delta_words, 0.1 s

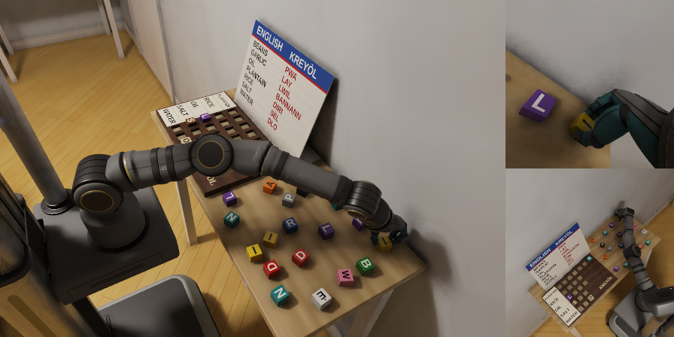R 319 729 505, 0 100 0, 98 0 21, 27, tips 13 19 104, 18 58 105, 4 58 105. Base. Camera 755, 0 69 72, 100 0 0

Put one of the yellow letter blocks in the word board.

R up 16 close 16t501511498i500495499m500496499 B500500500
